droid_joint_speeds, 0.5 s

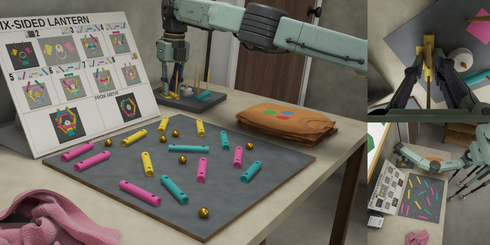R joints -21 101 97 63 77 89 -5, 862 -114 39, 0 0 -100, -59 -81 0, 20. Torso joints 601. Base. Camera 365 1150 415, 31 -89 -33, -93 -36 8

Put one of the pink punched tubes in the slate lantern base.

[0.00, 0.03, -0.02, -0.01, -0.02, 0.03, 0.01, 0.79, 0.000, 0.000, 0.000, 0.000]
